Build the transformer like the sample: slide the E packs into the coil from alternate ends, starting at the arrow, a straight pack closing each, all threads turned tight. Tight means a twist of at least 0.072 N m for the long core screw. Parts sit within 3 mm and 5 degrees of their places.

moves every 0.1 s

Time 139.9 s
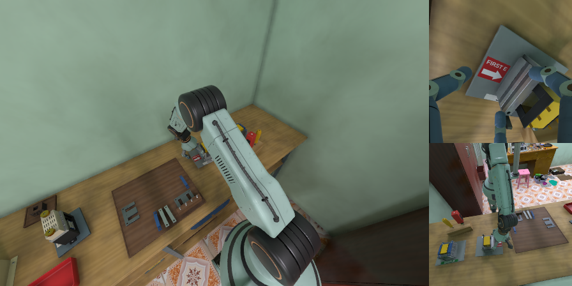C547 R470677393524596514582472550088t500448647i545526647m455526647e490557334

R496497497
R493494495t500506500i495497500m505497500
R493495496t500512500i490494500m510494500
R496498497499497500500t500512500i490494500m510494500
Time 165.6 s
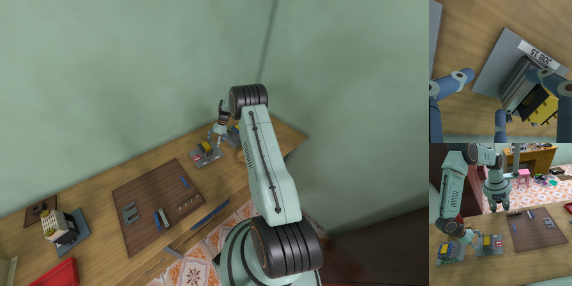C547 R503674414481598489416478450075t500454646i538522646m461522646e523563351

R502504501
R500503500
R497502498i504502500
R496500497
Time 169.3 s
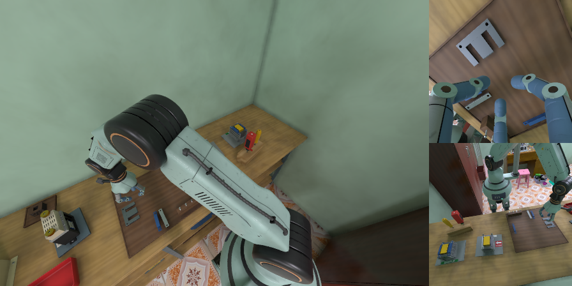C547 R405663319499600498555502583035t500475646i522513646m478513647e470547297

R463525463501530499500
R474537475500521499500
R487539488500511500500
R496535496500504501500
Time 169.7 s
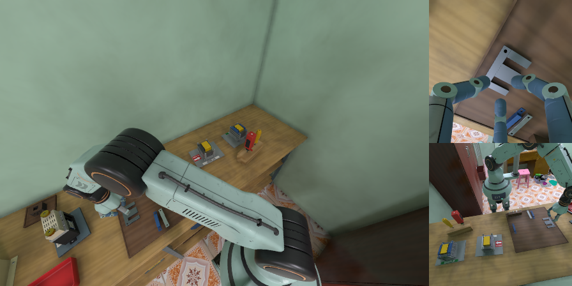C547 R394676307501600500579499561035t500475646i522513646m478513647e459560292

R500524499
R501512501
hold
hold
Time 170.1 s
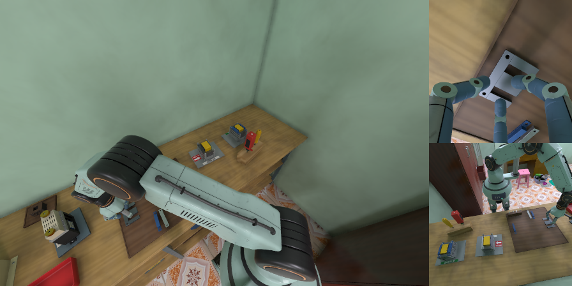C547 R393683307501600500580500560035t500475646i522513646m478513647e457564292

R500500500
hold
hold
R500502500
R500504500500501500500
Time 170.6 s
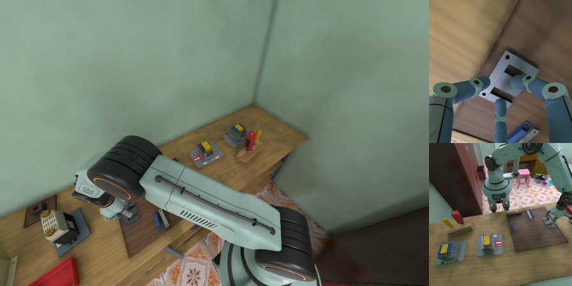C547 R393683307500600500580500560035t500475646i522513646m478513647e457564292

R499508500
R499511500500501500500
R500510500
R500507500t500504500i497498500m504497500
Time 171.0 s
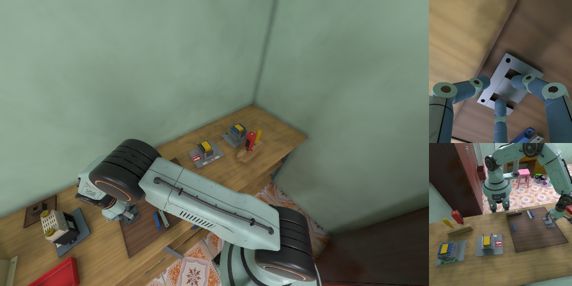C547 R393687307501600499581500559035t500475646i522513646m478513647e456567292

R500505500
Rt500504500i496498500m505497500
Rt500504500i496498500m505498500
R500501500t500504500i500501500m505497500
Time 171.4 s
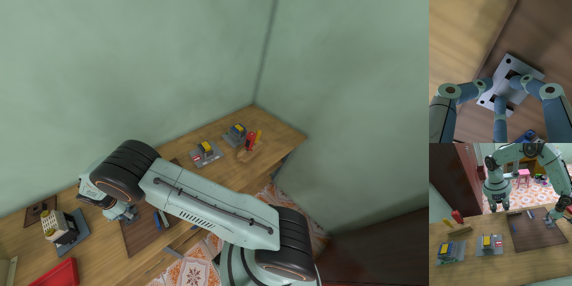C547 R393688307500600500581500559027t500480646i520511647m481510648e455568292

Rt500504500m502500499
Rt500504500
Rt500499500i498499499m503498498
Rt500506497i489493495m512493494
Rt500512494i480488490m521488489
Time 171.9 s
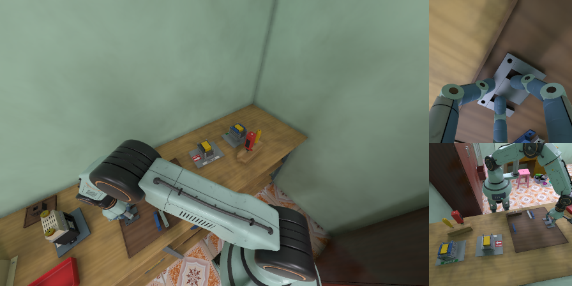C547 R393688307500600499581500559025t500483646i521512647m482509647e455568292

Rt500518490i474486485m527485483
Rm527486484
Rt500516491
hold
R500500500
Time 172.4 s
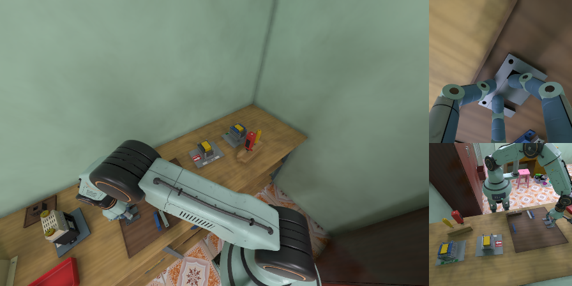C547 R393688307501600500581500559022t500485645i521508646m482505646e455568292

R500499500
R500497500
R500493500
R500487501
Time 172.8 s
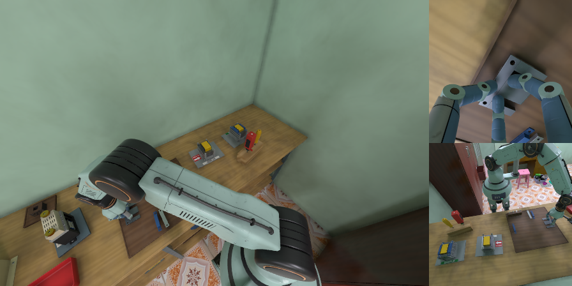C547 R393686307501600499581500559020t500487644i521508646m482506647e456567292

R501473502500499500500
R505458505500496500500
R516448515500488500500
R528447527500479500500
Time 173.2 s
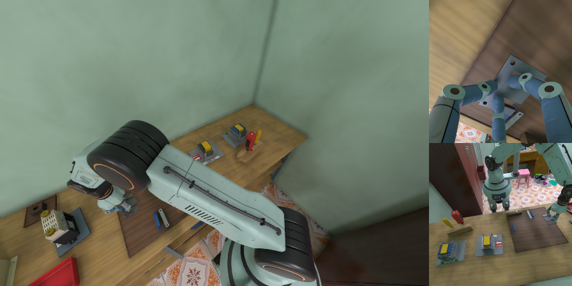C547 R398668312500600500572500569020t500487644i521508646m482507647e462555293

R540459538500472500500
R547473545500466499500
R550486549500463499500
R550495549500462500500
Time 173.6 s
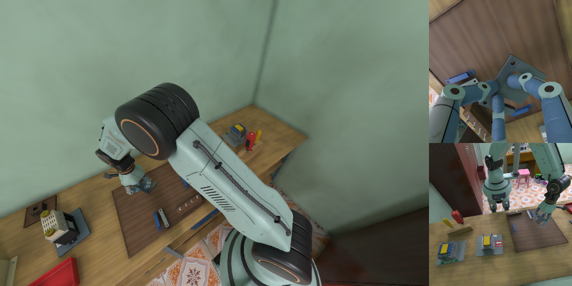C547 R418658331499600499530501596020t500487644i521508646m482507647e476541301

R551499548500463500500
R551500548500463499500
R551500549501462499500
R550499548501462500500
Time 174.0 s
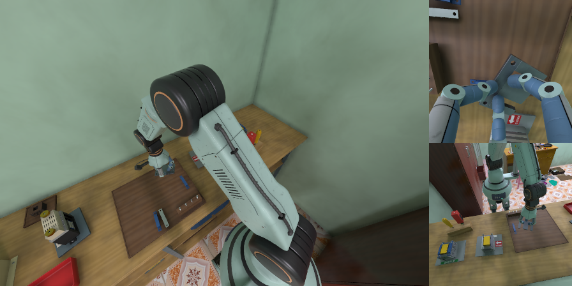C547 R440658351499600499474501597020t500487644i521508646m482507647e487537310

R552499548501462500500
R551499548501463500500
R551500548501462500500
R551500548501462500500
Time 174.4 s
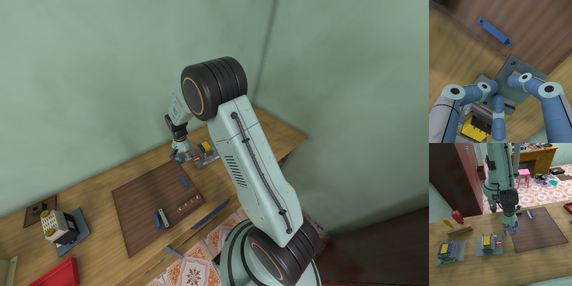C547 R462659371498600498427500568020t500487644i521508646m482507647e498537320

R551499548501462500500
R551499548501462500500
R550500548501463500500
R550500548501463500500
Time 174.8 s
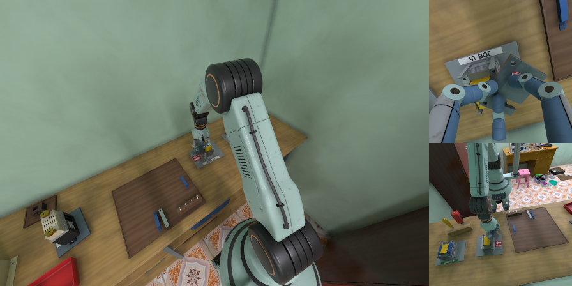C547 R483658392498600498402498519020t500487644i521508646m482507647e508540330

R551500548501462500500
R550500547501463500500
R546505543501466500500
R539511536501471500500
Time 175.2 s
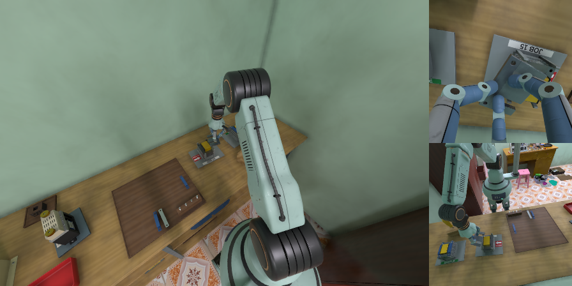C547 R504660411498600497405497468020t500487644i521508646m482507647e518549341

R526521524501480500500
R512527512501490500500
R500521502501496500500
R495511498
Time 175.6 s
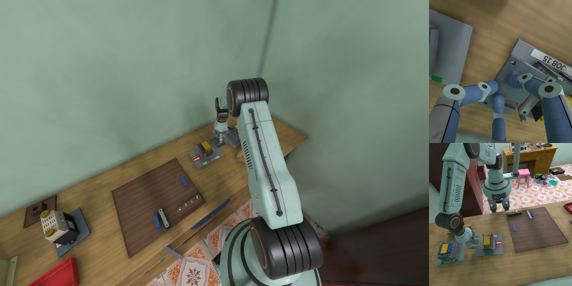C547 R508669416498600498411497454020t500487644i521508646m482507647e521557347

R494504496
R496502497
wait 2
R499499500
hold
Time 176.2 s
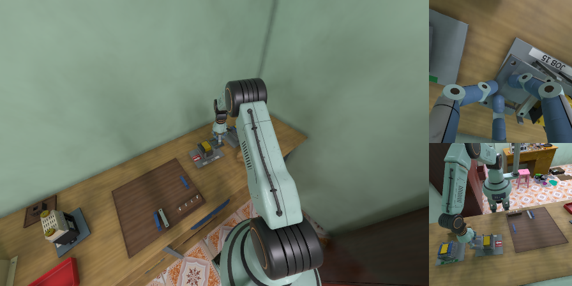C547 R507670415498600498411498454020t500487644i521508646m482507647e520557347

R499499500500500501500
R499499500499500504500
R499500501497499506500
R497500500498499505500
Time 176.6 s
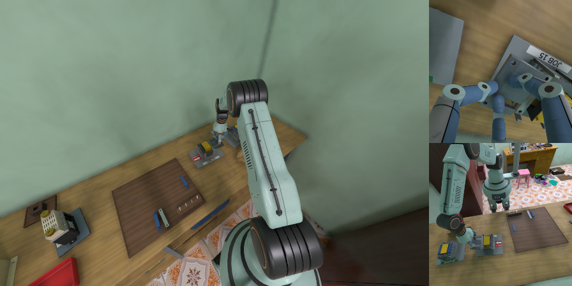C547 R506671415492600496412491454020t500487644i521508646m482507647e521558348

R495500498
R495499497
R497499498
R499499498
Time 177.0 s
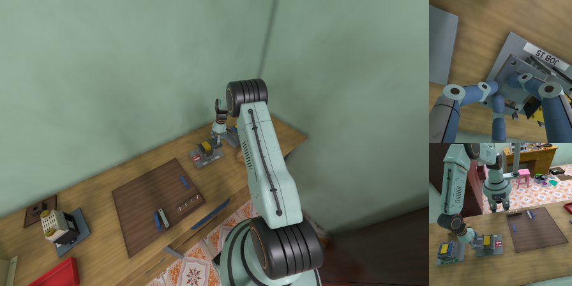C547 R504671414492600496412491454020t500487644i521508646m482507647e521558348

R500499497
R498499496
R496500497500499500500
R494500497500498500500
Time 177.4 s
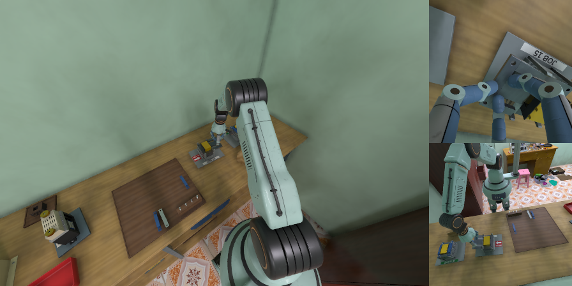C547 R503671413492600496412491453020t500487644i521508646m482507647e521557347

R493500497499497500500
R493499497
R493499496
R492499496500498500500
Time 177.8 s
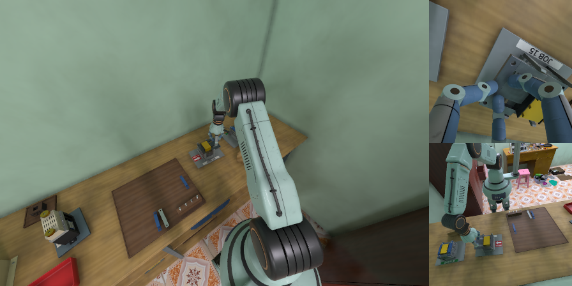C547 R500671412492600495413490451020t500487644i521508646m482507647e519557347

R490499496500497500500
R489499496500497500500
R490499496
R494499497
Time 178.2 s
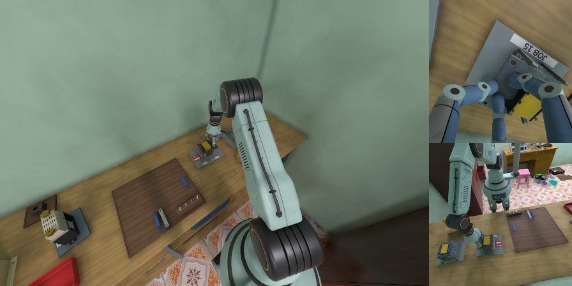C547 R496671410492600495415491448020t500487644i521508646m482507647e517557346

R497500498t500513493i475490486
Rt500507496i481493490m520492488
Rt500496500i492499497m507500496
R500500500t500489502i500504500m497505499
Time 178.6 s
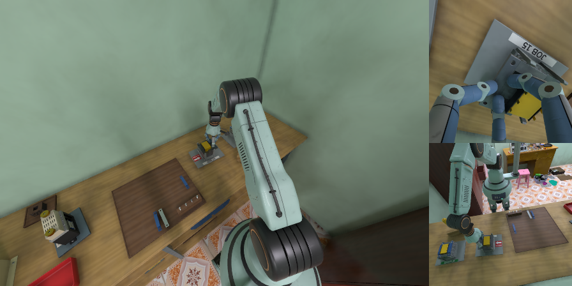C547 R495671410492600495415491448021t500486644i521507646m482507647e516556346

Rt500487503i502505501m495507500
Rt500491502i502506500m495507500
Rm497503500
Ri500501500
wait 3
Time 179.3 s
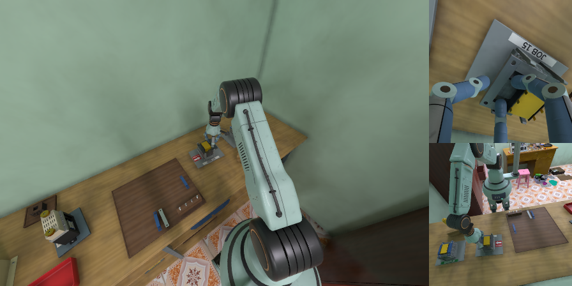C547 R495671410492600495415491448036t500474646i522513647m478513646e516556346

R500498500
R500496500
R501494500
R504494502500500501500i499499500
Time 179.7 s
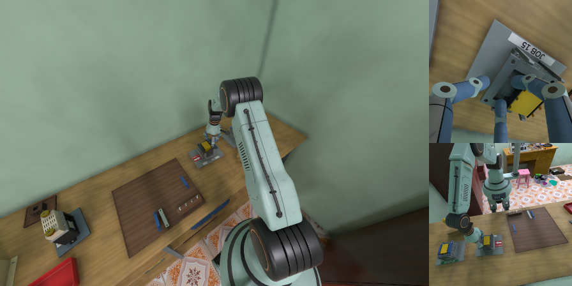C547 R496669410492600495415490448036t500474646i522513647m478513646e516556346

R514498507498500503500t500504499i494496498m505497498
R523502512496501504500t500500501i499499500m500499500
R521506512t500505498i494496497m506496497
R513507508t500499500i501501501m498501501
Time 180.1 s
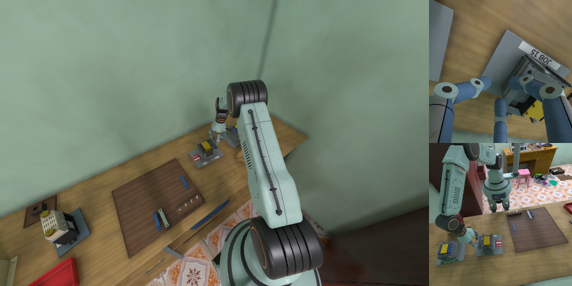C547 R503670414488599491415485449027t500477646i518510645m481511645e521559348

R506509503t500500501i502501501m499501501
R501509501t500498501
R498506499
R495502497
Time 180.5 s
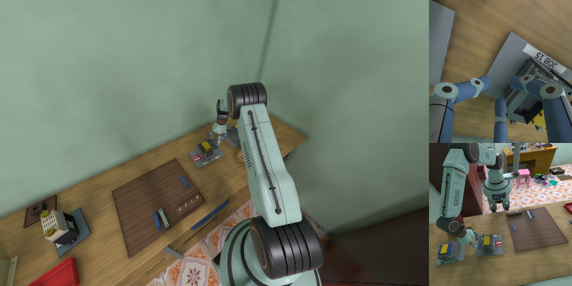C547 R504673414488599492415485449032t500476646i520511646m479512646e522561350

R493500495
R491499495
R490498495
R491499495
